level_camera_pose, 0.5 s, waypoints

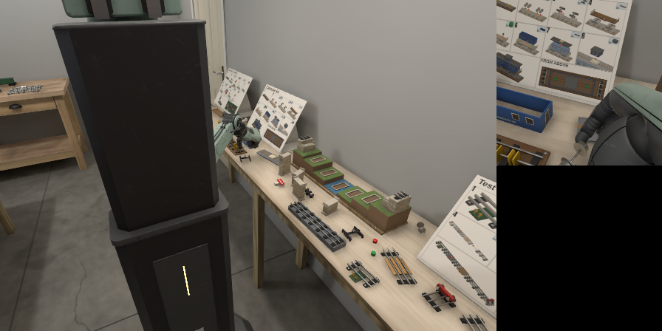R -18 616 1287, -20 87 45, 91 0 42, 25, tips 20 25 148, 20 84 150, 8 54 78, -13 51 69. Base. Camera 692, -1 50 87, 100 1 0
R495654572480587545591500542025t500500500i500500500m500500500r500500500 B500500500

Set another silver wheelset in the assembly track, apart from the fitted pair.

R483654597466587536572499569009t501507499i501493499m500500499r500500499
